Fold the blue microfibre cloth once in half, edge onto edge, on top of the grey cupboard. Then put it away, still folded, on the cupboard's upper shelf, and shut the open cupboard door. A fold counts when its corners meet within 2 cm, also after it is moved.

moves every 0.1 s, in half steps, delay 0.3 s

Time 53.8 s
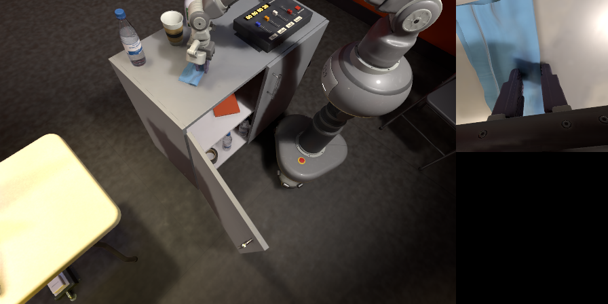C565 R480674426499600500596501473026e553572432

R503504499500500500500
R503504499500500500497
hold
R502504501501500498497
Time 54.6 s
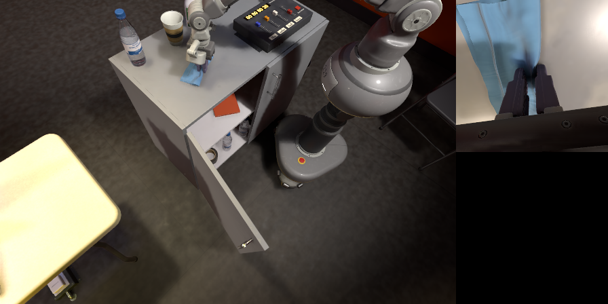C565 R480674426500600500596500473015e553573432

hold
R503504499498500499497
hold
hold
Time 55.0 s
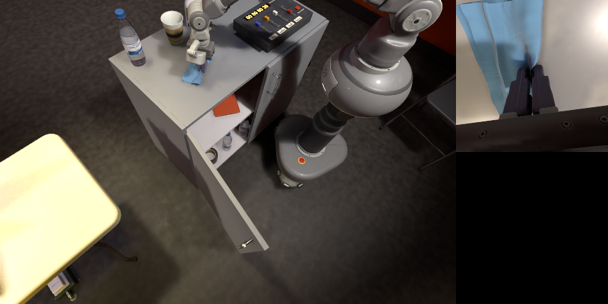C565 R480674426500600500596500473009e553573431

hold
hold
R497484501
R494464503501500498500
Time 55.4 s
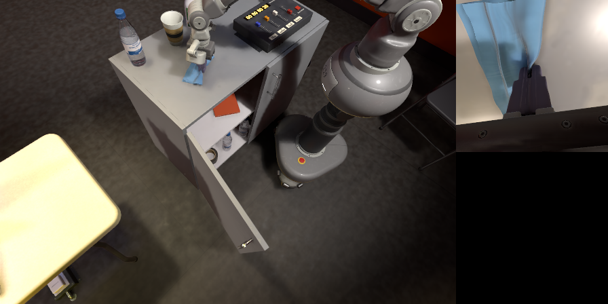C565 R480674426500600499596500473004e553573432

R490440501502502501500
R494422499502504504500
R506406490506514510500
R521396475507522516500
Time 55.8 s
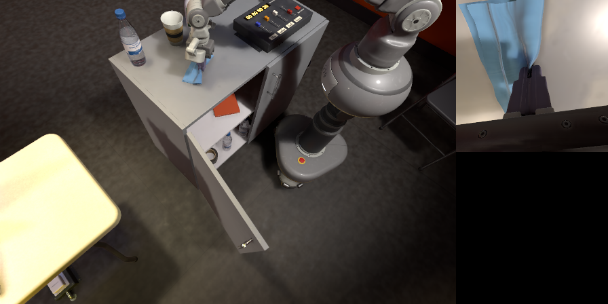C565 R479671426500600500596500473003e553572432

R543410451508528518500
R559436428509528517500
R568468408506524513500
R571488398507522511500
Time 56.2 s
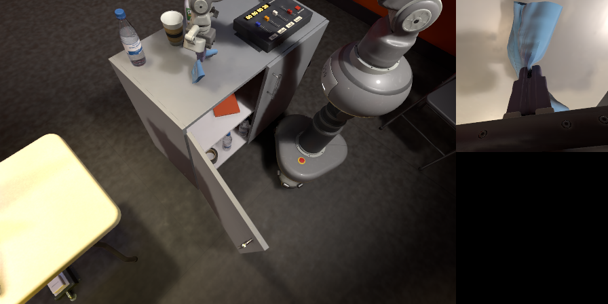C565 R480656424494600503594506465003e557560430

R573498395506520510500
R574502393507518509500
R577504392507518509500
R575504391507518509500
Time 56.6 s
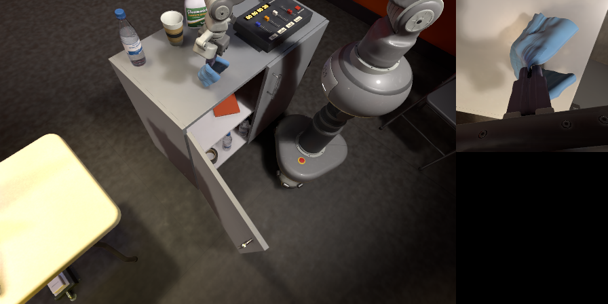C565 R491650410487599508587515453003e565544419

R577504392506518510500
R574504393506518510500
R573504395506518510500
R571504398507518509500
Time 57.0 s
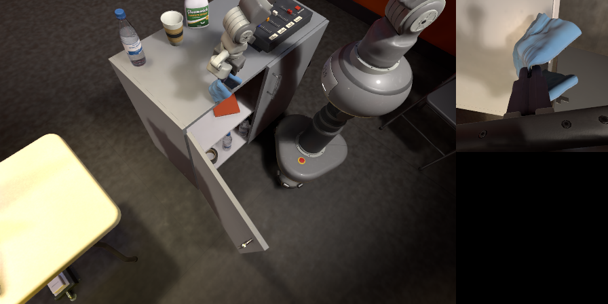C565 R502651392483598513581522445003e571537404

R564502407505516507500
R554502423506514506500
R537500450
hold
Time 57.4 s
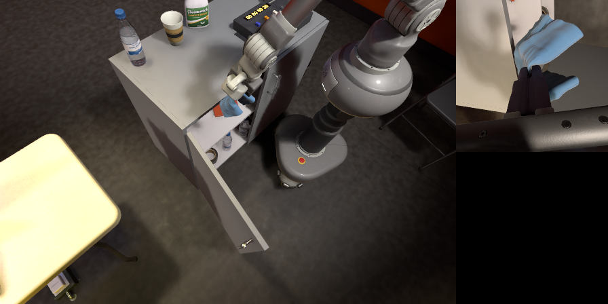C565 R514652375479596519573528438003e579534388

R507500492
hold
hold
hold
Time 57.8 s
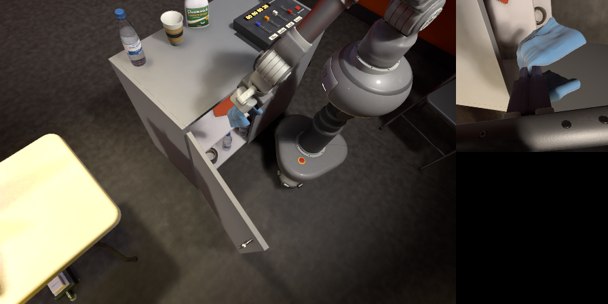C565 R520652367478595522570531435003e584534379

hold
hold
hold
hold
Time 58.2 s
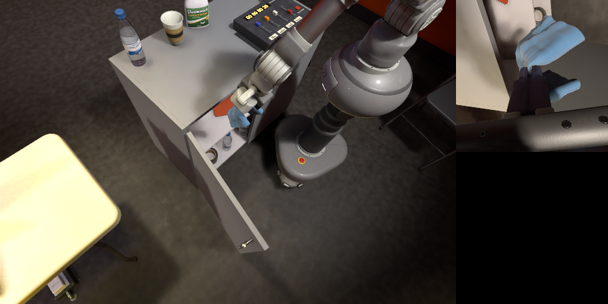C565 R520652367478595522570531435003e584534379

hold
hold
hold
hold
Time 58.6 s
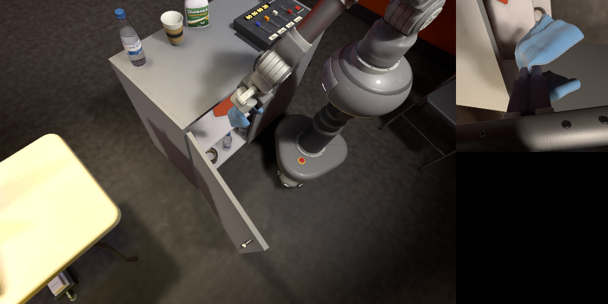C565 R520652367478595522570531435003e584534379

hold
hold
hold
hold
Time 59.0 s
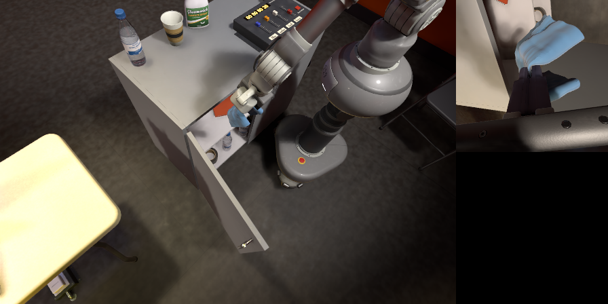C565 R520652367478595522570531435003e584534379

hold
hold
hold
hold
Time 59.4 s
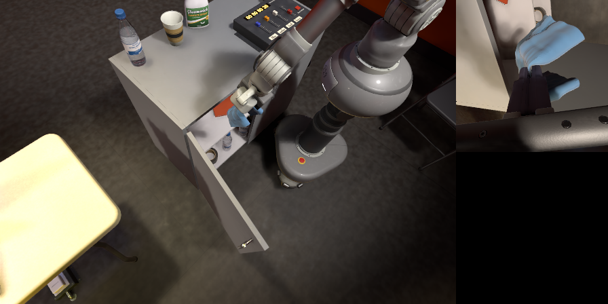C565 R520652367478595522570531435003e584534379

hold
R500502500
R500514500e498512503
R500530500e498530503
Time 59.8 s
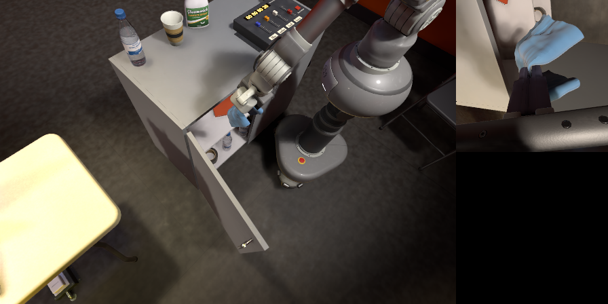C565 R520652367478595522570531435003e584534379

R500548500e499546502
R500562500e497558498
R500564500499500502500e498560496
R500560500e498558499
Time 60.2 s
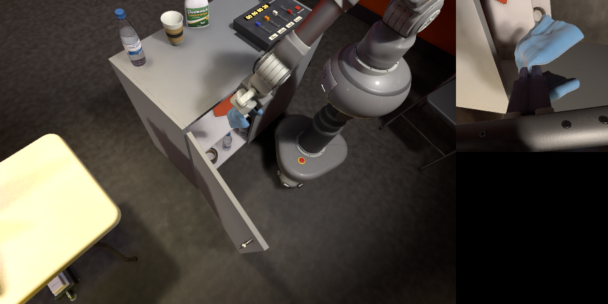C565 R520655367478595522570531435003e584536379

R502554501e500554500
R502552501e500552500
R502550501e500552500
R500552500e500554500
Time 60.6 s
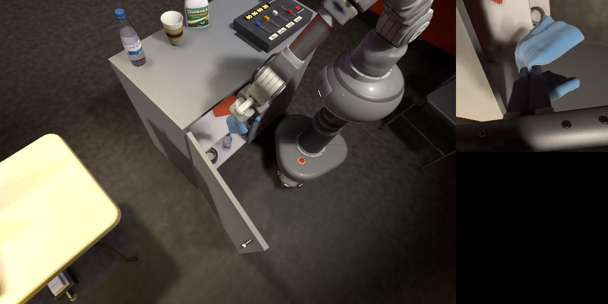C565 R520665367478595521570531435003e583545378

R500552500e500556500
R500552500e502554501
R500544500e504550505
R500528500e504536505
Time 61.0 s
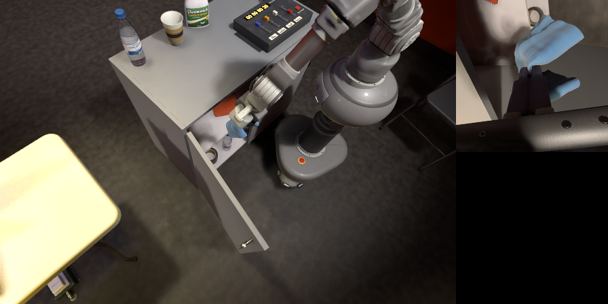C565 R520674367478595521570531435003e583553378

hold
hold
hold
hold
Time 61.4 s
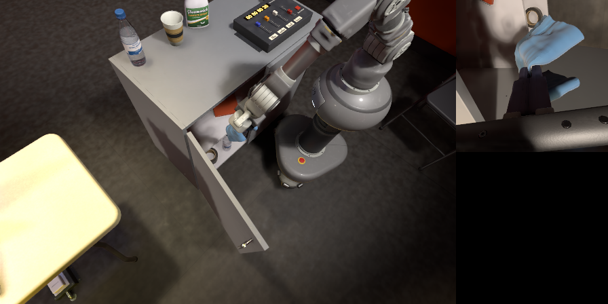C565 R520681367478595521570531435003e584562379

hold
hold
hold
R502500501
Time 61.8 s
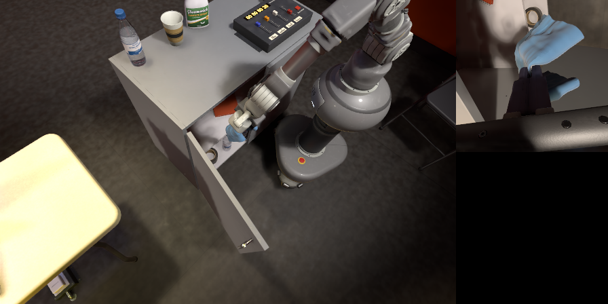C565 R520681367478595521570531435003e584562379

hold
hold
R500500500
hold
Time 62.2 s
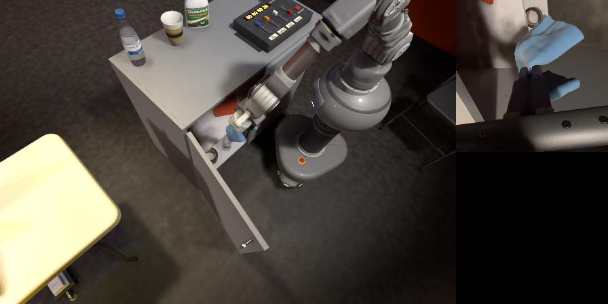C565 R520681367478595521570531435003e584562379

hold
hold
R500510500507478495500
R501520498513454489500
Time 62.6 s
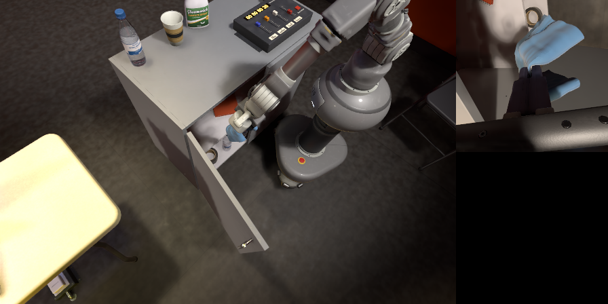C565 R520681367478595521570531435003e584562379

R501530498521430484500
R501536498523416481500
R501540498526406480500
R502542497526404480500
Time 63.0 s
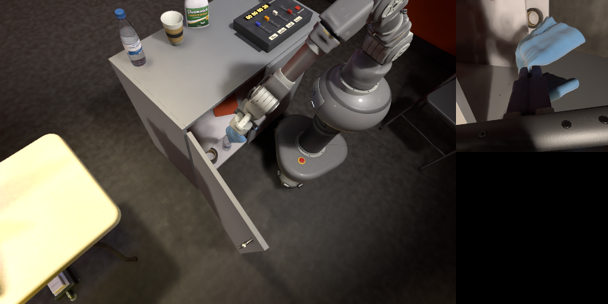C565 R520682366478595522576531443003e583563379

R502542497526402480500
R500542496526402480500
R499542497528402479500
R497542498531404479500
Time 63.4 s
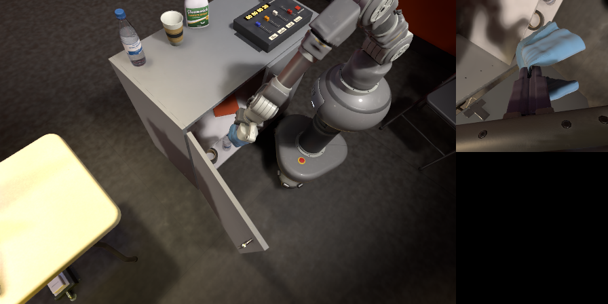C565 R520688366477594524596526491003e579567380

R497542498534404478500
R494542499535406479500
R494542499535406479500
R494542499535406479500
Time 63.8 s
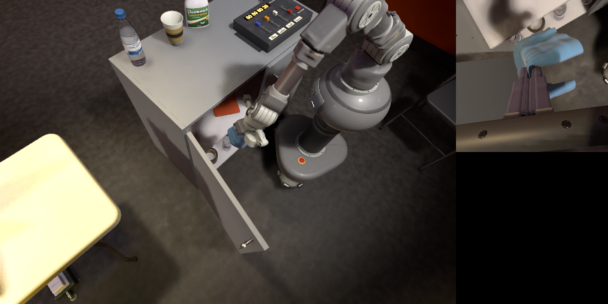C565 R520695366475593525588512546003e575572381

R489544503535406479500
R484548507538408478500
R474552513543408479500
R467554517547410479500
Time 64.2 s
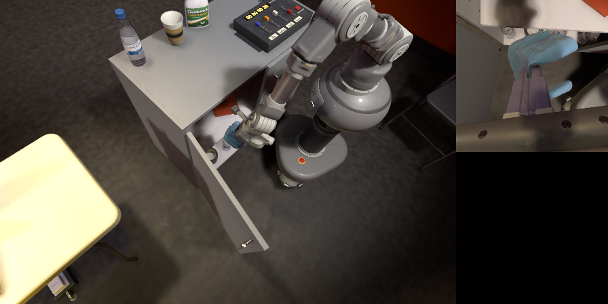C565 R519703365471591529546487588003e571578380

R463556520550412478500
R459558522551414481500
R449562532550420483500
R435564543547430488500
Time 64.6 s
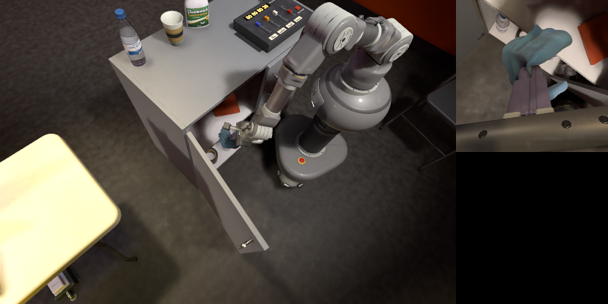C565 R514712368466588534495462592003e567587378

R419566555540448495500
R410564563533466503500
R412558562526478506500
R423550557521486508500
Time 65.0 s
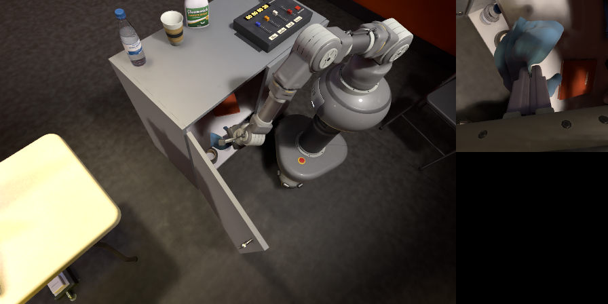C565 R506722373458581541454442567003e563599376

R449532540515490506500
hold
hold
hold
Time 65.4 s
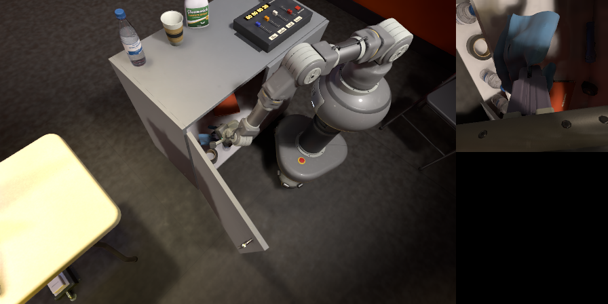C565 R492731383451574547447432551003e560614377

hold
hold
hold
hold
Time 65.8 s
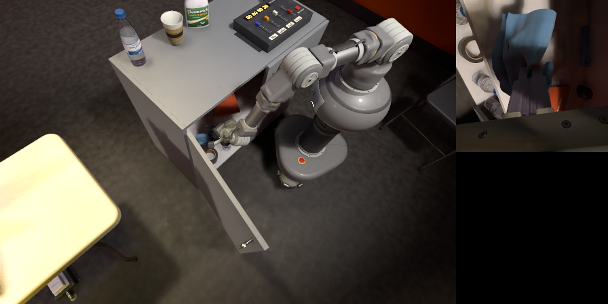C565 R490733384449572548447430548003e559618377

hold
hold
hold
hold
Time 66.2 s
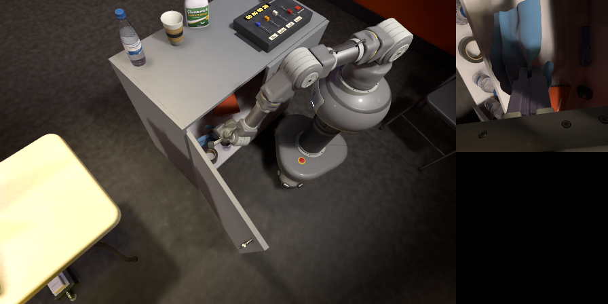C565 R490733384449572548447430549003e559618377

hold
hold
hold
hold
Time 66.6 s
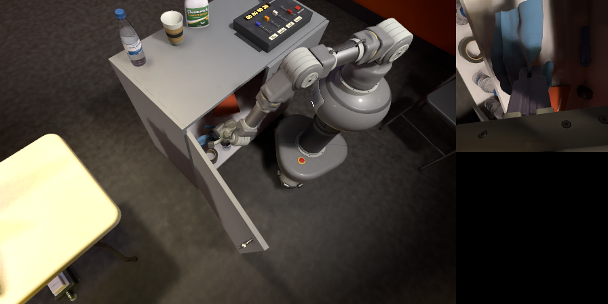C565 R490733384449572548447430549003e559618377

hold
hold
hold
hold
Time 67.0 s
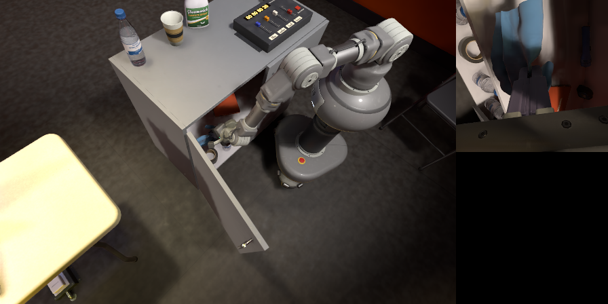C565 R490733384449572548447430549003e559618377

R486504515494510510500
R473508530489520523500
R460514548483530537500
R453516556482536543500
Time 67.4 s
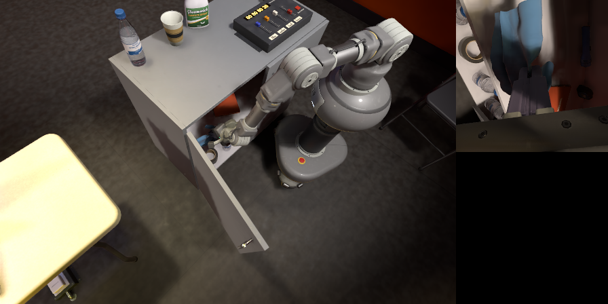C565 R490733384449572548447430549003e559618377

R450514561480538546500
R450514561480538546500
R457514558481536544500
R464512549483530537500
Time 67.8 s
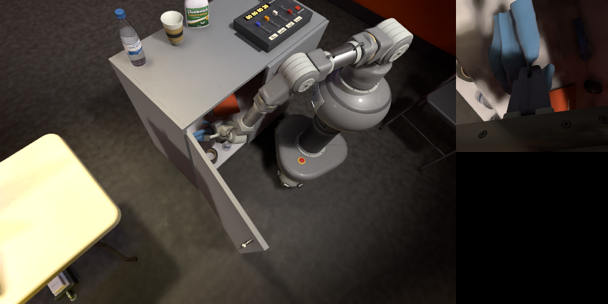C565 R484735392444566551470427562003e559623377

R477508531488520525500
R488502516495510513500
hold
hold
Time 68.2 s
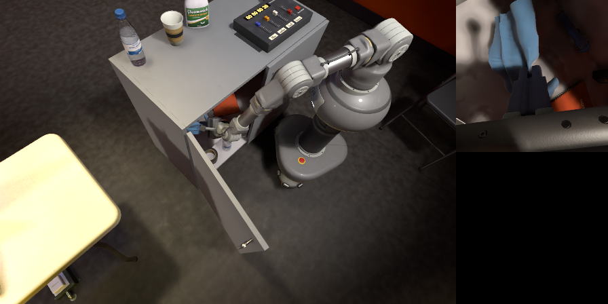C565 R477737401440558556500431572003e559633379

hold
hold
hold
hold
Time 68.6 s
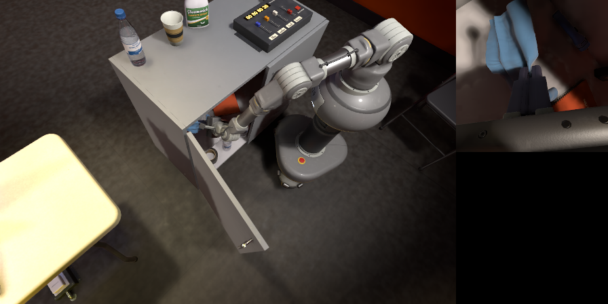C565 R476738402440556557505432573003e559635380

hold
hold
hold
hold
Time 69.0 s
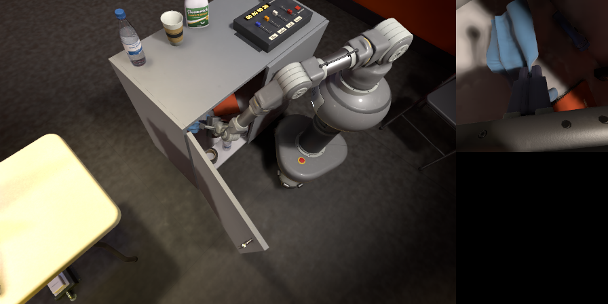C565 R476738402440556557505432573003e559635380

hold
hold
R488502521501500503500
R477506540504498505500
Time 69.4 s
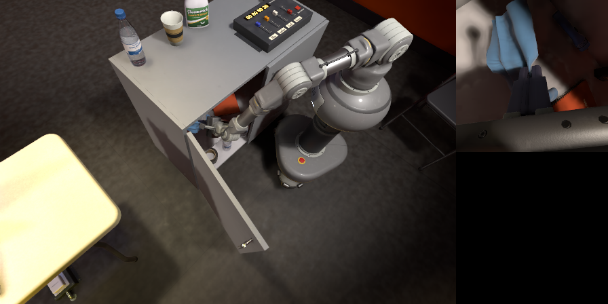C565 R476738402440556557505432573003e559635380

R466516559507498504500
R464524558509496501500
R476536530507492492500
R494548499505488484500
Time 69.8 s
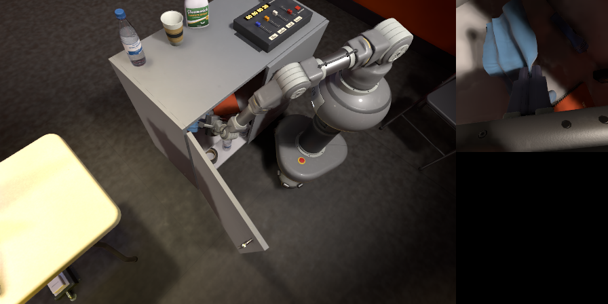C565 R474738406439555557505431572003e558636381

R510556471504486477500
R516556461506482474500
R518550457510478471500
R521544457514476469500
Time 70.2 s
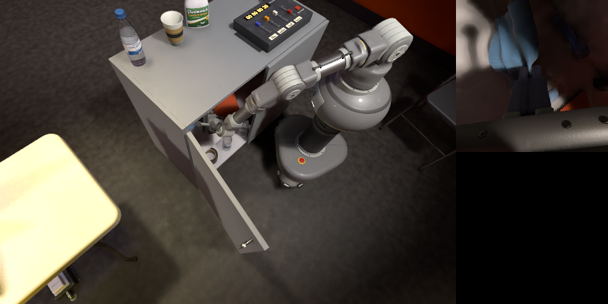C565 R471744410439556556499428570003e558644387

R521540457515474467500
R523540458515474467500
R523536458514472469500
R524532459510474471500
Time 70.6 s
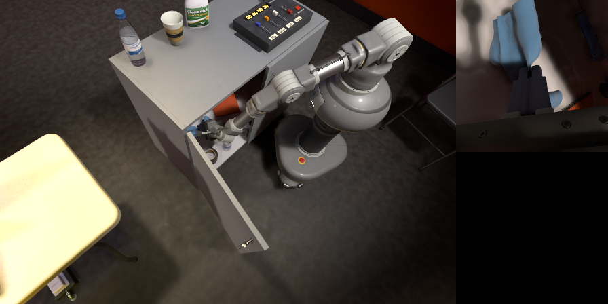C565 R474752403442562553479426564003e559650388

R522526462508476475500
R518520469506480478500
R514514480
R508506491502494492500
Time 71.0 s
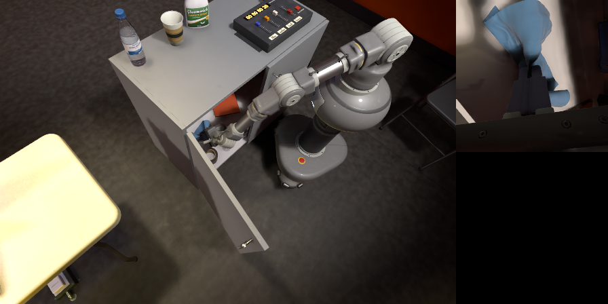C565 R477758397446568550457427554003e561655387

hold
R501500498
hold
hold
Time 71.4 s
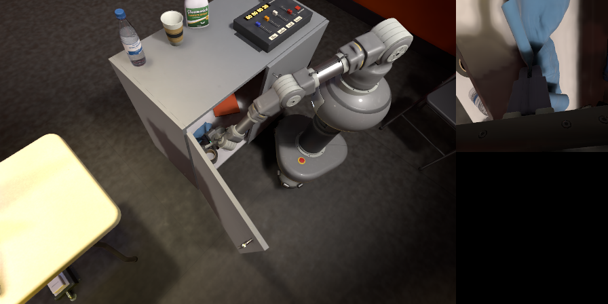C565 R479761393449571547448430549003e561655387

hold
R500490500500500500527
R501482498
R510470492
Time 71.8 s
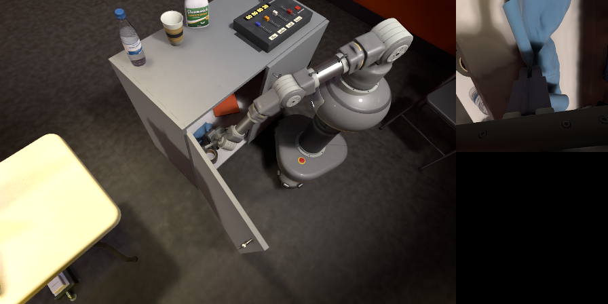C565 R479761393449572547447430549003e561656387

R520462482500500500540
R531450474498500499536e484418477
R537440468496500495500e484402479
R542426464489500487500
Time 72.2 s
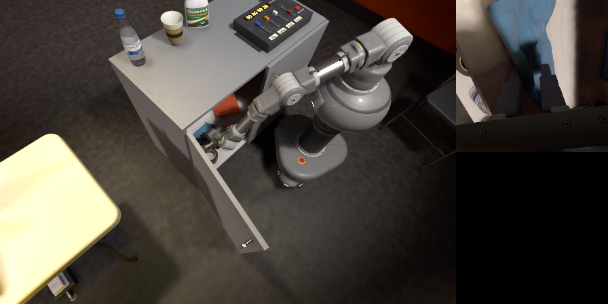C565 R480758392449572547447430549035e560652386

R543416463483500478500
R539414465479502476500
R533424471479502476500
R523448481
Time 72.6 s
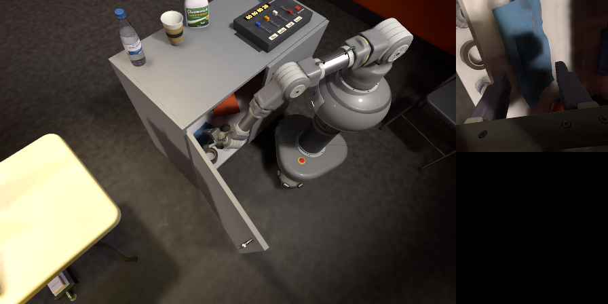C565 R486748387451575545445434551060e558637383

R512472488492500490500
hold
hold
hold
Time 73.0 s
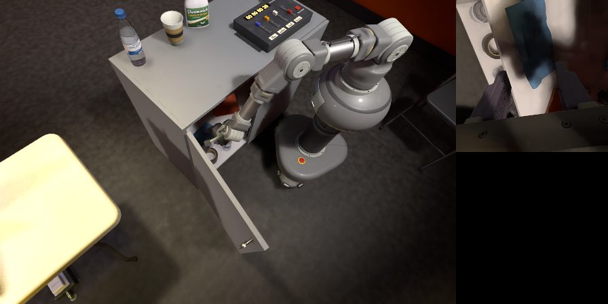C565 R491737383460584537439446557060e555619386

hold
hold
R496512491509492505460
R494526478517482510460
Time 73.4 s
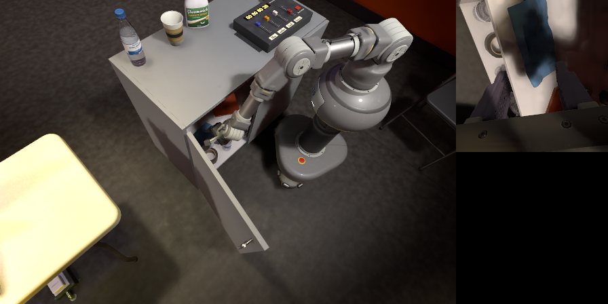C565 R491736382461585536438447558060e555617387

R491540464528472516460
R489546456533464519500
R486550452536460521460
R485552450540458523476
